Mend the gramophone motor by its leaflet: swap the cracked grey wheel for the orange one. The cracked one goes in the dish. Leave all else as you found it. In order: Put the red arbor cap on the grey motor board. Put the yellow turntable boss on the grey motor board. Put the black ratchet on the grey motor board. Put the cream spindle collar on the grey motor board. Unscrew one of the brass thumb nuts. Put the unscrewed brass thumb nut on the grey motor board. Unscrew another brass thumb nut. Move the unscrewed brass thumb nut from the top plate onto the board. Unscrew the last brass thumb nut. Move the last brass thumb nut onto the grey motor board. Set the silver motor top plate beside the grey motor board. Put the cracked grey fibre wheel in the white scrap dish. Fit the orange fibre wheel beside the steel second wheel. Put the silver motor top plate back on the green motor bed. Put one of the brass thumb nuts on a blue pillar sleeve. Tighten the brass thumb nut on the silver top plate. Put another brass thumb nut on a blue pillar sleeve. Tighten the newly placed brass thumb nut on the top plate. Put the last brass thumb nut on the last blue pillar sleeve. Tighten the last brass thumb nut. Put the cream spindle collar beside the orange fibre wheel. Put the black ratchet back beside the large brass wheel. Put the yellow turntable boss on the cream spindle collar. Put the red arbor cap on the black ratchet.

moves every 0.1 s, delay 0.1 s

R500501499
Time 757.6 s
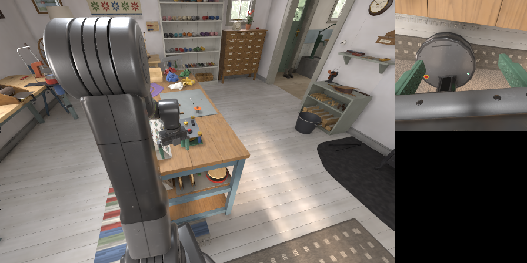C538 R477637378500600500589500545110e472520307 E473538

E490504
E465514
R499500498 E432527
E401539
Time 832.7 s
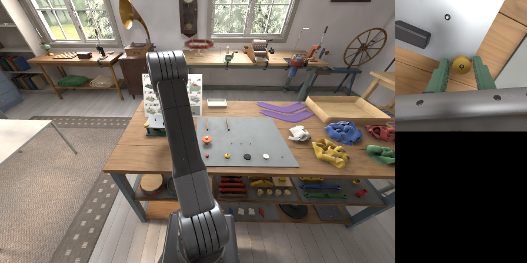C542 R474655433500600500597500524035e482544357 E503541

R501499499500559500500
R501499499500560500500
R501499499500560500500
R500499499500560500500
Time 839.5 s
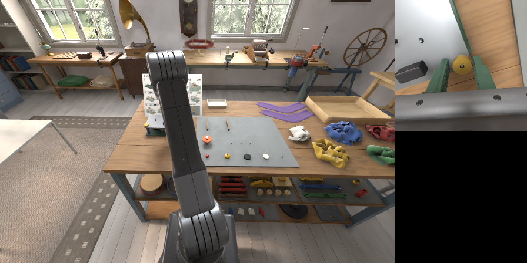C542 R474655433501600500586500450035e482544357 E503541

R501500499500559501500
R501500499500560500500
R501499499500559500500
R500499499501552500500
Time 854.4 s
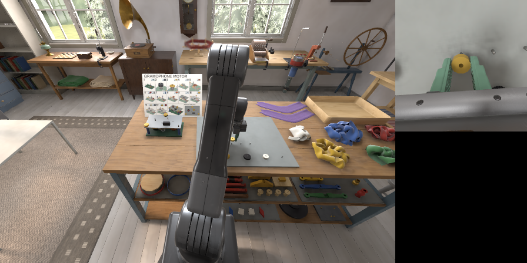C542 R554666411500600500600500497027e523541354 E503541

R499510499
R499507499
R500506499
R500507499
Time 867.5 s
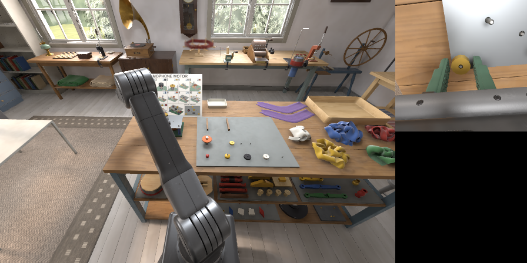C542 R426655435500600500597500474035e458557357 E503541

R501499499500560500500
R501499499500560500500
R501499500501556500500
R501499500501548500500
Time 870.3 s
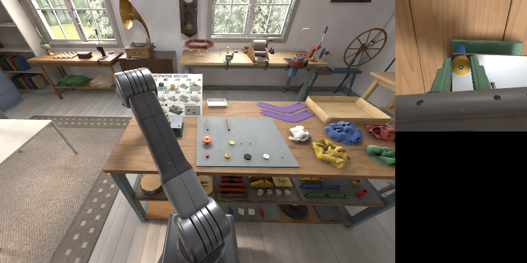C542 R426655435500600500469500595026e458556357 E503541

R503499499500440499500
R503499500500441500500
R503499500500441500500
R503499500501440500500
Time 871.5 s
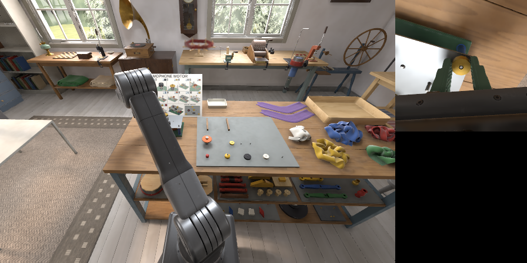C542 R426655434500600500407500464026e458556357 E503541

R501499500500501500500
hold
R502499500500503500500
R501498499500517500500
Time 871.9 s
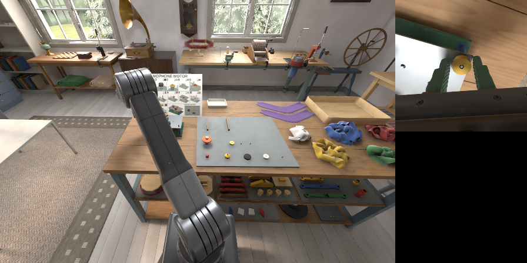C542 R426655435500600500406500466034e458557357 E503541

R501498499500534500500
R501499499501548500500
R501499499501556500500
R501499499500559500500
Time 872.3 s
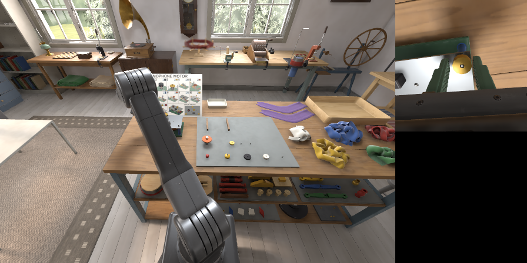C542 R426655435500600500405500530034e458556357 E503541

R501499499500559500500
R501499499500560500500
R500499499500560500500
R501499499500560500500
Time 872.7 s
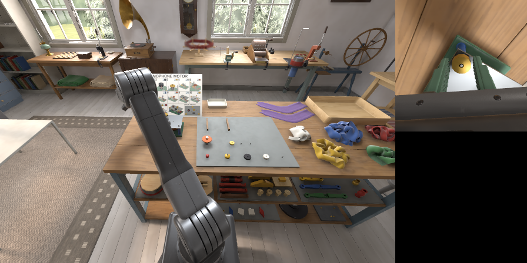C542 R426655435500600500462500593034e458556357 E503541

R501499499500560500500
R501499499500560500500
R501499499500560500500
R501499499500560500500
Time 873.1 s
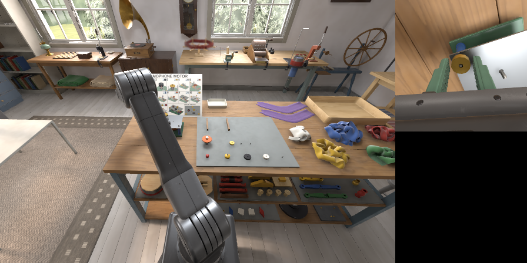C542 R426655435500600500548500588034e458557357 E503541

R501499499500560500500
R501499499500560501500
R501499499500560501500
R501498499500560500500
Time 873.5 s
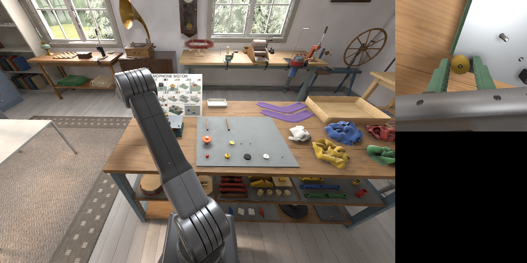C542 R426655435500600500598500518034e458556357 E503541

R500499499500559500500
R500499499500559500500
R501499499500560500500
R501499499500560500500
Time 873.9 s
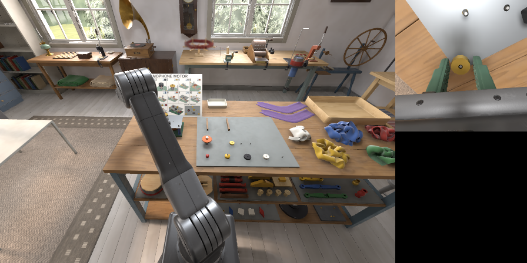C542 R426655435500600500576500436034e458557357 E503541

R501499499500559500500
R501499499500552500500
R501499500501543500466
R501499500501525500500
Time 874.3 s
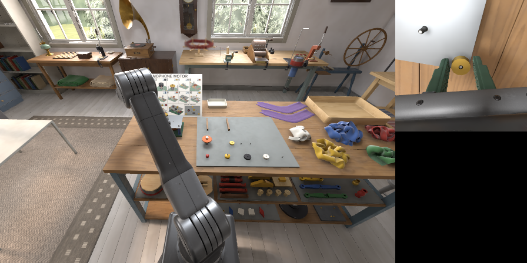C542 R426655435500600500510500401034e458557357 E503541

R500498499500509500500
hold
R501498499500497500500
R501498499500482500500
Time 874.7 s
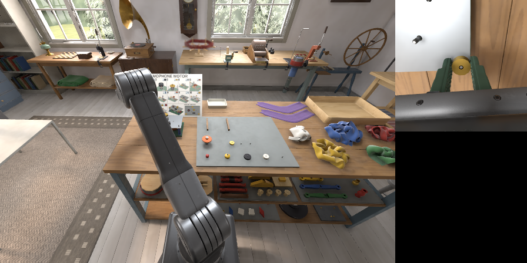C542 R426655435500600500504500400026e458557357 E503541

R501498499500466500500
R501498499500453500500
R501498499500444500500
R501498499500441500500
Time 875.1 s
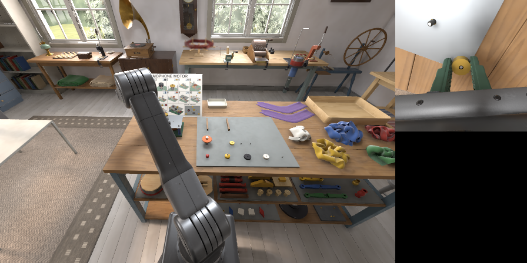C542 R426655435500600500563500422026e458557357 E503541

R501498498500440500500
R501498498500440500500
R501498498500440500500
R501498498500440500500
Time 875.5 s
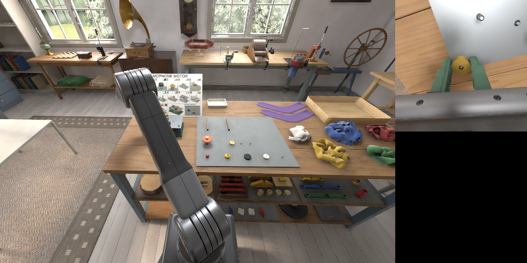C542 R426655435500600500600500499026e458556357 E503541

R502498498499440500500
R502498498499440500500
R502498498500440500500
R502498498500440500500
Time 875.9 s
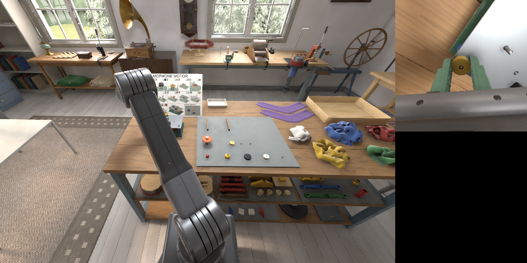C542 R426655435500600500564500577026e458556357 E503541

R503498498500440500500
R503498499500440500500
R503498499500440499500
R503498499500440499500
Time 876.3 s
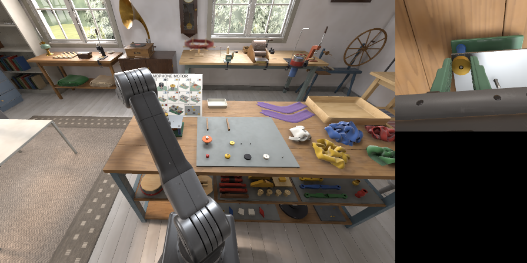C542 R426655435500600500480500598026e458556357 E503541

R503498499500440500500
R503498500500440500500
R503498500500440500500
R503498500501440500500
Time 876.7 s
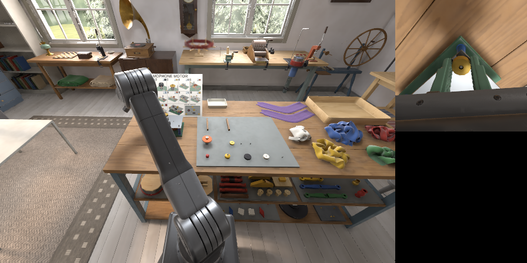C542 R426655434500600500411500546026e458556357 E503541

R502498500501442500500
R502498500501448500500
R502498501501458500500
R502498501500475500500
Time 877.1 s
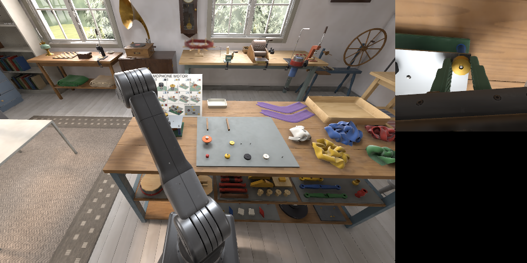C542 R426655434500600500404500473026e458556357 E503541

hold
R502498501501499500500
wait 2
R501498500501500500515
R501498500501500500509
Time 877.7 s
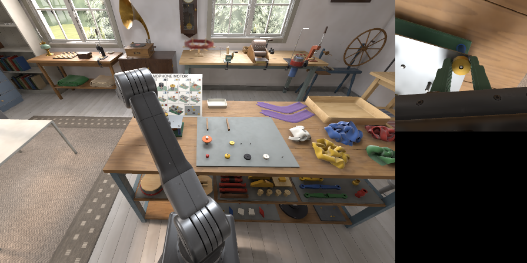C542 R426655434500600499406500465026e458556357 E503541

hold
R501499500
hold
hold
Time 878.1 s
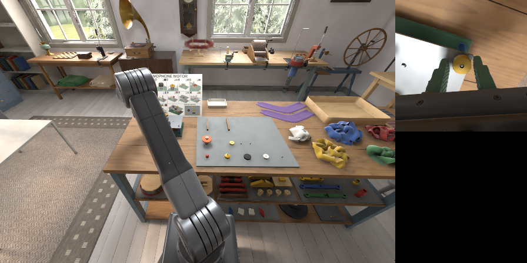C542 R426655435500600500406500465035e458556357 E503541

R501499499500503500500
R501499499500517500500
R501499499500534500500
R501499499500548500500
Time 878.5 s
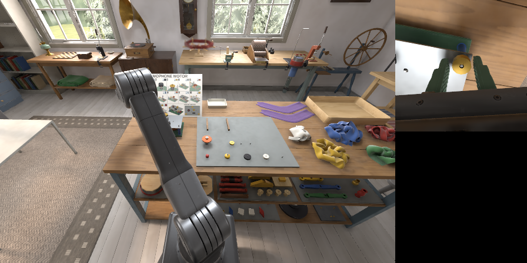C542 R426655435500600500401500489035e458557357 E503541

R501499499500556500500
R501499499500559500500
R501499499500559500500
R501499499500560500500
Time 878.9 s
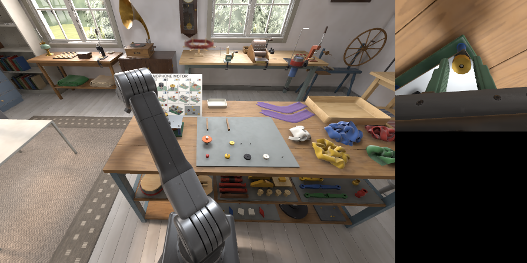C542 R426655435500600500426500567035e458557357 E503541

R501498499500560500500
R501498499500560500500
R501499499500560500500
R501499499500560500500
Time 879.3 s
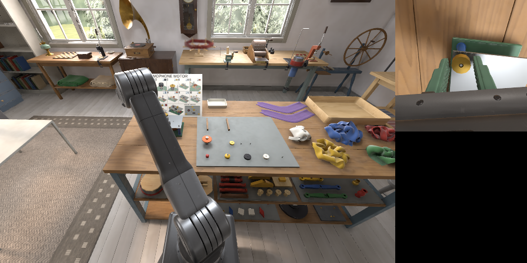C542 R426655435500600500506500600035e458556357 E503541

R501499499500560500500
R500499499500560500500
R500499499500560500500
R501499499500560500500
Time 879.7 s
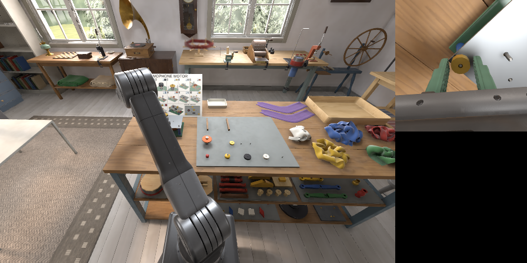C542 R426655435500600500581500559035e458556357 E503541

R501499499500560500500
R501499499500560500500
R501499499500559500500
R501499499500559500500
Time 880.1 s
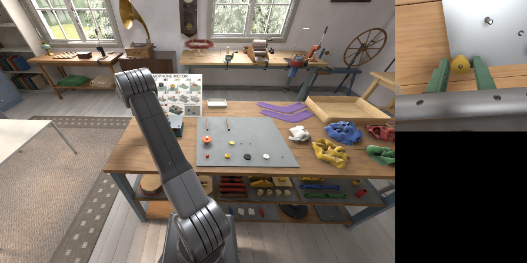C542 R426655435500600500597500474035e458556357 E503541

R501499499500560500500
R501499499500560500500
R501499499500559500500
R501499499501552500500
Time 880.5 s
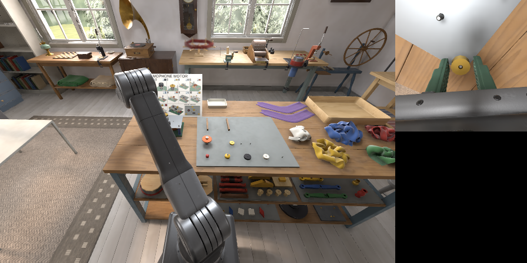C542 R426655435500600499542499409035e458557357 E503541

R501498499501542500465
R500498499500525500500
hold
hold
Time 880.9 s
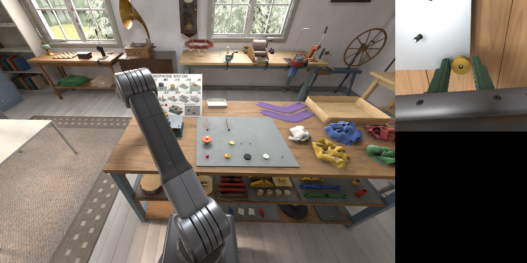C542 R426655435500600500503500400027e458557357 E503541

hold
hold
R501500499500497500500
R501500499500483501500
R501500499500467501500
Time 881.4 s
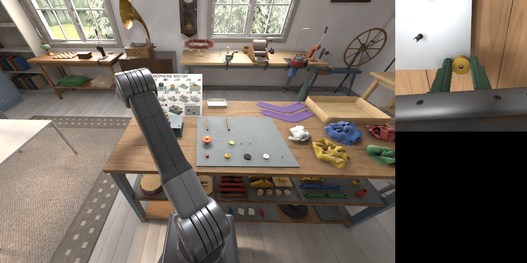C542 R426655435500600500513500401027e458557357 E503541

R501500499500453500500
R501499499500444500500
R501499499500440500500
R501499498500440500500
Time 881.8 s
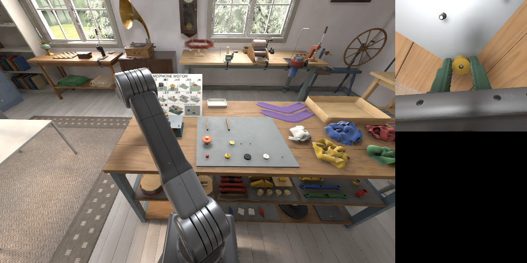C542 R426655435500600500579500438027e458557357 E503541

R501499498500440500500
R501499498500440500500
R502499498500440500500
R502499498500440500500
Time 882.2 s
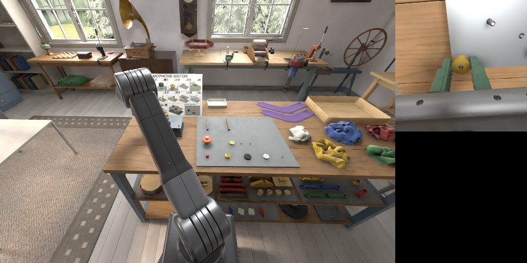C542 R426655435500600500598500522027e458556357 E503541

R502499498500440500500
R502499498500440500500
R502499498500440500500
R502499498500440500500
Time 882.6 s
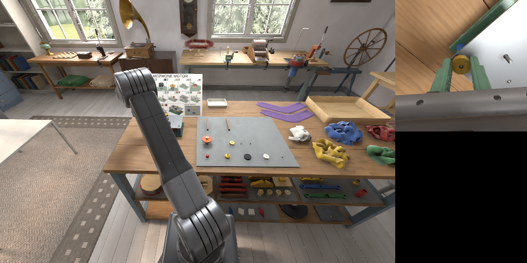C542 R426655435500600500545500589027e458556357 E503541

R502499499500440500500
R502500499500440500500
R502500499500440500500
R502499499500440500500
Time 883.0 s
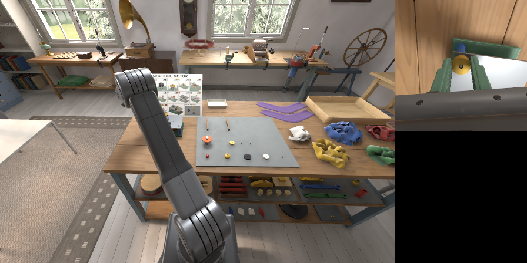C542 R426655435500600500459500591027e458556357 E503541

R502499499500440500500
R502499499500440500500
R502499499500440500500
R502499500500442500500
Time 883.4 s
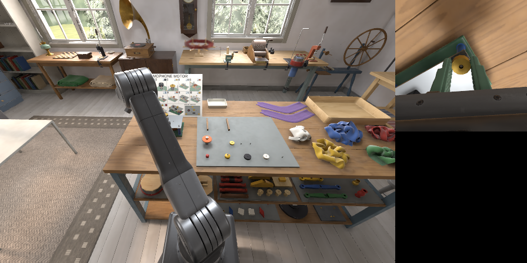C542 R426655435500600500403500526027e458556357 E503541

R502499500500448500500
R502499500500457500500
R502500500501475500500
hold
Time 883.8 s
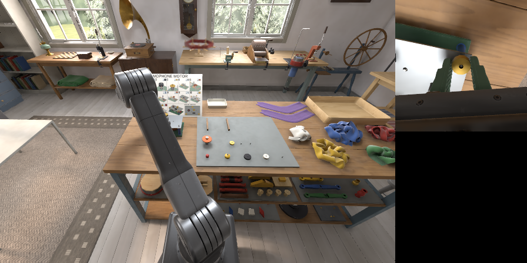C542 R426655435500600500406500466027e458556357 E503541

R501500500500499500500
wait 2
R502500500500500500514
R502500500500501500508
hold
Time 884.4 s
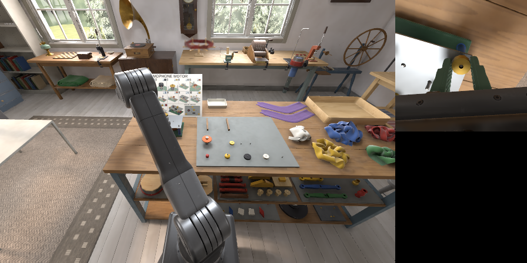C542 R426654435500600500406500465027e458556357 E503541

hold
hold
hold
R501499499
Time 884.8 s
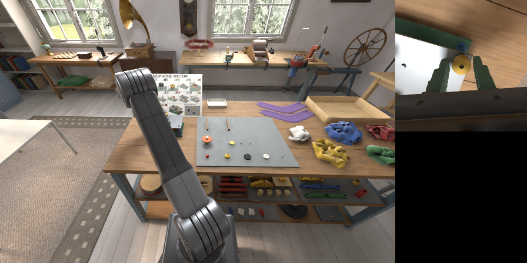C542 R426655435500600500406500465035e458557357 E503541

hold
R500498499501503500500
R501499499500517500500
R501499499500533500500
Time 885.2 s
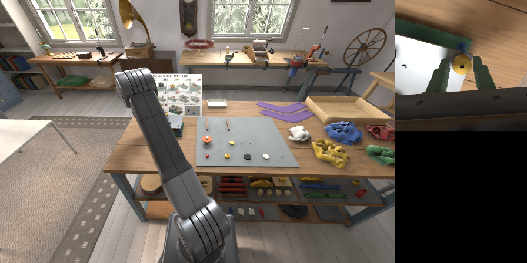C542 R426655435500600500403500475035e458556357 E503541

R501499499500547500500
R500499499500556500500
R501499499500559500500
R501499499500560500500
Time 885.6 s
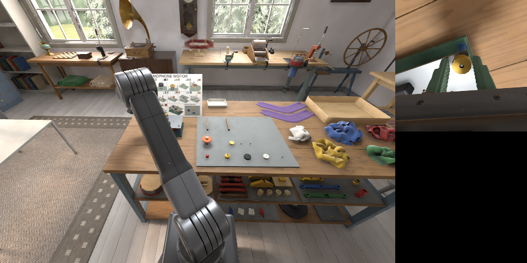C542 R426655435500600500413500550035e458556357 E503541

R501499499500560500500
R501499499500560500500
R501499499500560500500
R501499499500560500500
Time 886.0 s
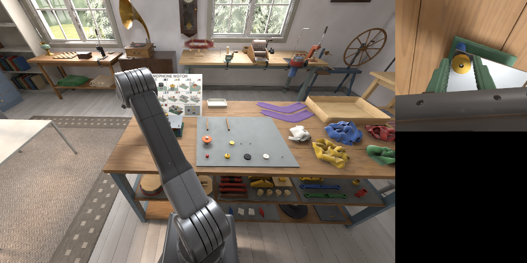C542 R426655435500600500484500599035e458556357 E503541

R501499499500560500500
R501499499500560500500
R501499499500560500500
R501499499500560500500
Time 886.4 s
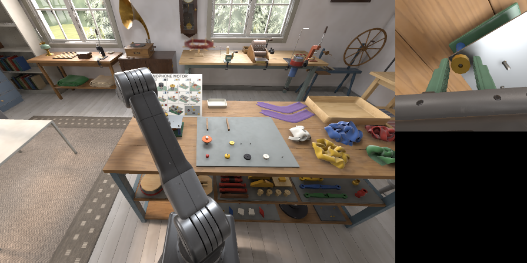C542 R426655435500600500566500575035e458556357 E503541

R501499499500560500500
R500499499500560500500
R500499499500559500500
R501499499500559500500
